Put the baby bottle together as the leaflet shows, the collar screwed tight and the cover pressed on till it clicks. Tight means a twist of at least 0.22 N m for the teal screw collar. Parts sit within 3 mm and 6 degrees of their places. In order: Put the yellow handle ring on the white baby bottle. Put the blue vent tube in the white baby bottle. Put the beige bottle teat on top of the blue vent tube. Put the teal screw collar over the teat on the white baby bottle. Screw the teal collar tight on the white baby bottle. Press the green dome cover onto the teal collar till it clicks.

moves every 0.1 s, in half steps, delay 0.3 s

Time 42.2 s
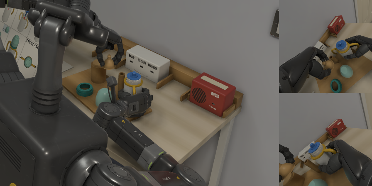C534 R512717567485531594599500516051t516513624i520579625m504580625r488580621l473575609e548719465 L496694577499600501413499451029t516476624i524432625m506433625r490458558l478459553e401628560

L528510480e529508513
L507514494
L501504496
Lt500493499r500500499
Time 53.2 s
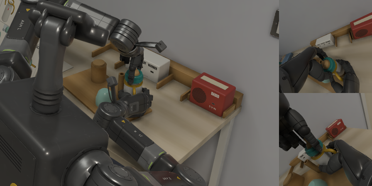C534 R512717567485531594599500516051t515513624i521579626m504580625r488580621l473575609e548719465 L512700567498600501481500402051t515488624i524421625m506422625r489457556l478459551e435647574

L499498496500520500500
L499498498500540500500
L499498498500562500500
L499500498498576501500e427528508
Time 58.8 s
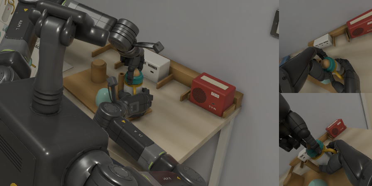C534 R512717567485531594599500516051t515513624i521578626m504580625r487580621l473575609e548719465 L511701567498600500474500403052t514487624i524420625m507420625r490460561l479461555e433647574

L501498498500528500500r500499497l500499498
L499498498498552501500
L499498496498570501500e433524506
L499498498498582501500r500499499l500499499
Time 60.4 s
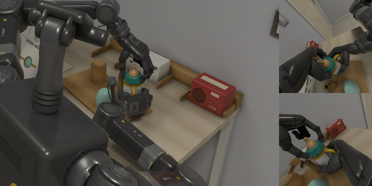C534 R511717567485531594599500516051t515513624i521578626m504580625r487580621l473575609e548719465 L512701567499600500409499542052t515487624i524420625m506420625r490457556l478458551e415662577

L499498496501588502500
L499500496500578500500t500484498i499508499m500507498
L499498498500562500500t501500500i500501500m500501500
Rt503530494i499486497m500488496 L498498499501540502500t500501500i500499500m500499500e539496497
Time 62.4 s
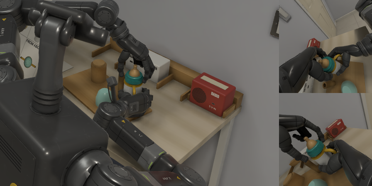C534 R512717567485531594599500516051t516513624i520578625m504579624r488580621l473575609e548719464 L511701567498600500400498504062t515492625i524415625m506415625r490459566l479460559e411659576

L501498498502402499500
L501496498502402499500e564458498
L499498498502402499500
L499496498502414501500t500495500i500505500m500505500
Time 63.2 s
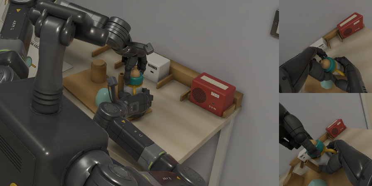C534 R512717567485531594599500516051t515513624i521578625m504579624r488580621l473575609e548719465 L511701567499600500462500408056t514489625i524418625m506418625r490460566l478461560e430648575

Lt502482498i499508499m500507498r500500498l501499498
Lt502470495i499513499m500510497r500500497
Lt502470494i499514498m500512497l501499497
Lt502469494i499516498m500514497r500500497
Lr500500497l501500498
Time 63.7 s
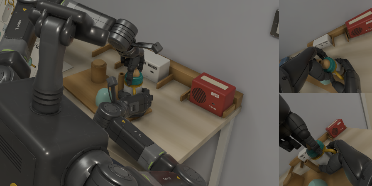C534 R512717567485531594599500516051t515513624i521578625m504580625r488580621l473575609e548719465 L511701567499600500472500404053t515488625i524419625m506421625r490460565l479461559e433647574

Ll500500498
L501498498500502500500t503469493r500500497l500500498
L501498498500518500500e482500501
L499498498500540500500r500499497l500499498
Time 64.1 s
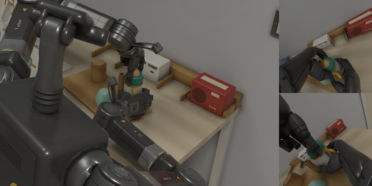C534 R512717567485531594599500516051t515513624i521578625m504579625r488580621l473575609e548719465 L511701567498600500472500404052t514487625i525420625m506421625r490460561l479460555e433647574

L499498498500562500500
L499498498498576501500
L499498498498584501500t502470493r500499498l500499498e428532504
L499498496498586499500
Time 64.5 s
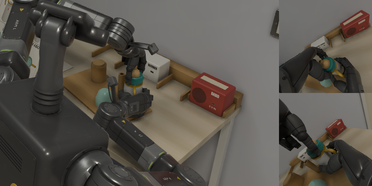C534 R512717567485531594599500516051t515513624i521578625m504580625r488580621l473575609e548719465 L511701567498600500450499413052t515487625i525420625m506421625r490459558l478459553e426649575

L499498496499586498500
L499498496499584498500r500498499
L499498498498586501500
L499498498498586501500e488520503
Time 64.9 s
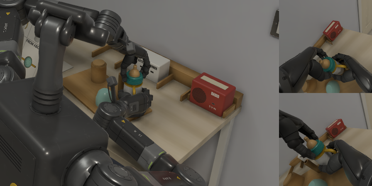C534 R512717567485531594599500516051t515513624i521578625m504579624r488580621l473575609e548719465 L511701567498600500412499453052t515487624i525420625m506421625r490458556l478458551e414655576

L499498498498586501500
L499498496498586501500
L499498496498586501500
L499498496498586501500e546514510
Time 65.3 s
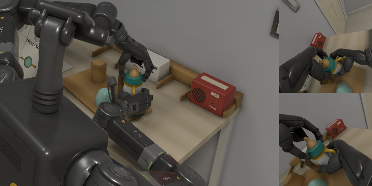C534 R512717567485531594599500516051t515513624i521578625m504579624r488580621l473575609e548719465 L512701567499600501400499509052t515486624i525419626m506421625r490457556l478458551e411659576

L499498496498588501500
L499498496499586502500
L499500496499586502500e572504505
L499498498500584500500t502478496i498513498m500511497
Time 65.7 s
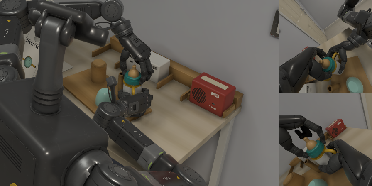C534 R512717567485531594599500516051t515513624i521578625m504579624r488580621l473575609e548719465 L512701567499600500421499562052t515486624i525419626m506420625r490457556l478458551e419662578

L499498498500570500500t501492499i499504499m500504499
L499498498500552500500t500501500i500499500m500499500
L497498497501528502500t500501500m500499500
Lt500502500i500499500m500499500
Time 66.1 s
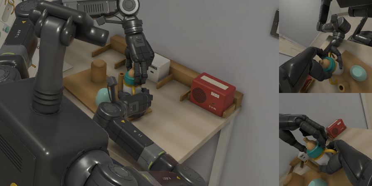C534 R512717567485531594599500516051t515513624i521578625m504579624r488580621l473575609e548719465 L512702567499600500465500594053t514487624i524419625m506420625r490457556l478458551e433664578

Lt501502500i500498500m500498500
L499496498502498499500t501506500i500495500m500496500r500501501l500501501
L501496498502482499500t501504500i500496500r500501502
L501498498502460499500t500501500i499499500m501497500r500502506l501502505
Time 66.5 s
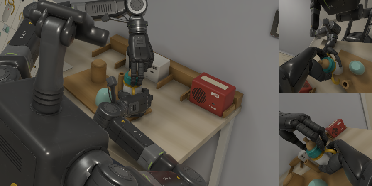C534 R512717567485531594599500516051t515513624i521578625m504579624r488580621l473575609e548719465 L511702567499600500477500597058t514489624i524417625m506417625r490457556l478458551e436664578

L499498498500436500500t500499500i499502500m501500500r500501504l501501504e442496502
L499498498502420499500m500501500r500501506
L499496496502412499500t500499500r500501505l501501503
L499496496502412499500e431486492
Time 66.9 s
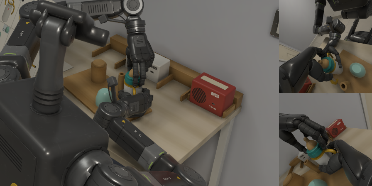C534 R512717567485531594599500516051t515513624i521578625m504579624r488580621l473575609e548719465 L512702567498600500455499589064t515492624i524414625m507413625r490459560l478460555e430664578

L499496496501412498500l500501502
L501496496501412498500r500500501l500500502
L501498496499412498500
L501498498500410500500
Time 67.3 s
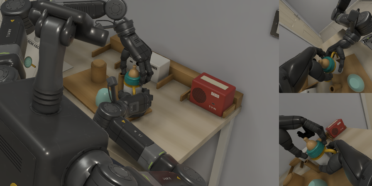C534 R512717567485531594599500516051t515513624i521578625m504579624r488580621l473575609e548719465 L511702567498600501413498549062t515492624i524415625m506415626r490460565l479461558e416661577

L499498498502410499500e490476493
L499496496502410499500
L501496496502412499500
L501496498502412499500
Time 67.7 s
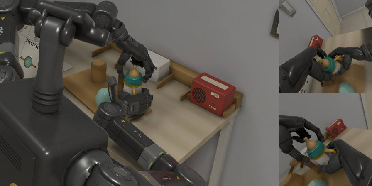C534 R512717567485531594599500516051t515513624i521578625m504579624r488580621l473575609e548719465 L511702567498600500400498491062t515492624i524415625m506415626r490460566l479461559e411658576

Rt503530494i500486498r500497500 L501498498502410499500e556464499
L501496498502410499500
L501498498502410499500
L499498498502412499500t500497500i500503500m500503500e579466492
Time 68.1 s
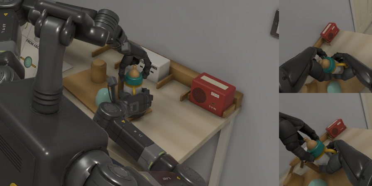C534 R512717567485531594599500516051t515513624i521578625m504579624r488580621l473575609e548719465 L511702567499600500422499437062t515492624i524415625m506415626r490460566l479461559e417652576

L499498498501426502500t500495500i500505500m500505500
L499496496501446502500t500495500m500505500
L501498496501470502500t501500500i500505500m500505500
Lt501501500i500500499m500505500
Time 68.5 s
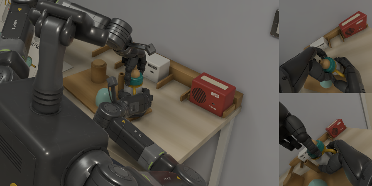C534 R512717567485531594599500516051t516513624i521578625m504579625r488580621l473575609e548719465 L511702567499600500468500405058t515490624i524418625m506417626r490460566l479461559e431646574

L499498498t501495500i500502500m500502499
Rt500529494m500488498r500496500 Lt502481498i499506499m500505498r500500498l500499498
Lt503471495i499512499m500510497r500500497l501500497
Lt503470494i499514498m500513497l501500497
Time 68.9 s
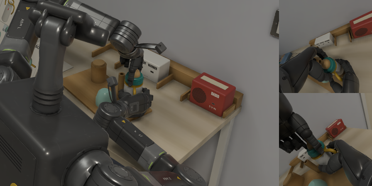C534 R512717567485531594599500516051t516513624i521578625m504579625r488580621l473575609e548719465 L511701567499600501481500402055t514491624i524419625m506421626r490460566l479461559e435645573

Lt503470494i499516498m500515497r500500497l501500497
Li498517498r500500497
Ll500500498
L501498496500510500500i498516498r499500497l500500498
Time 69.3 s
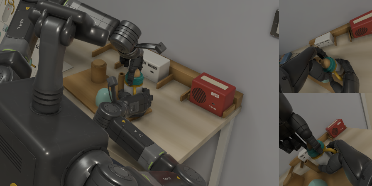C534 R512717567485531594599500516051t516513624i521578625m504579625r487579622l473575609e548719465 L511702567498600500481500402051t514487624i524420625m506421625r491460563l479461556e435645574

L501498496500528500500
L499498498498550501500r500499497l500499498
Rt499529494 L499498498498570501500e434524508
L499498498498580501500
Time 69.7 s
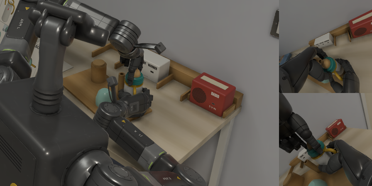C534 R512717567485531594599500516051t516513624i521578625m504579625r487579622l473575609e548719465 L511701567498600500474500404051t514487624i524420625m506422625r490460559l479461553e433645574

L499498496499586498500r499499499l500499499
L499498496498586499500e432532501
L499498496498586501500
L499498496498586501500r500499499l500499499
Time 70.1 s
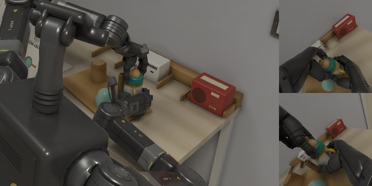C534 R512717567485531594599500516051t516513624i521578625m504579625r487579622l473575609e548719465 L511702567498600500430499429051t514487624i524420625m506422625r490459557l479460552e420651576

L499500498498586501500
L499500498498578499500
L499498498498562499500
L499498496498544501500
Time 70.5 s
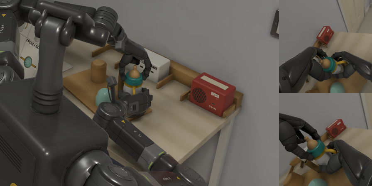C534 R511717567485531594599500516051t515513624i521578625m504579625r487579622l473575609e548719465 L511702567498600500402498478051t514487624i524420626m506422625r490458556l478458551e411657576

L499498496500532500500e505500503
L499498496500526500500
L499498496500528500500
L499498496501532502500
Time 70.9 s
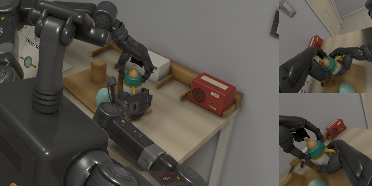C534 R511717567485531594599500516051t515513624i521578625m504579625r487579622l473575609e548719465 L512702567499600500401499512051t514487624i524420626m506422625r490458556l478458551e411659576

L499498496501532502500
L499498496501532502500
L499498496498532501500
L499498496498534501500
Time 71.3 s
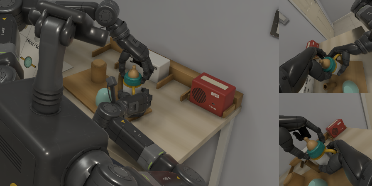C534 R511717567485531594599500516051t515513624i521578625m504579625r487579622l473575609e548719465 L512702567499600501405499532051t514487624i524420626m506422625r490458556l478458551e413660577

L498498499500534500500
L499498498501534502500
L499498496501534502500
L499498496501534502500e526500503
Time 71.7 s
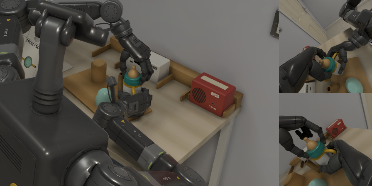C534 R511717567485531594599500516051t515513624i521578625m504579625r487579622l473575609e548719465 L512702567499600500415499552051t514487624i524420626m506422625r490458556l478458551e417662578

L497498497500534500500
L498498499500532500500
L498498499501532502500
L497498497501534502500t498470493i499517497r500499500
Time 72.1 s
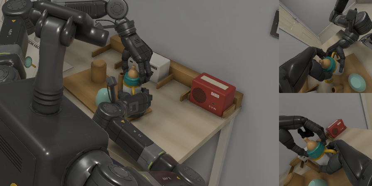C534 R511717567485531594599500516051t515512624i521577625m504579625r488579622l473575609e548719465 L512702567499600500428499570051t516487624i524420626m506422625r490458556l478458551e421662578

L499498496501536502500
L497498497501536502500e531496500
L497498497501536502500t495471494
L497498497501532502500
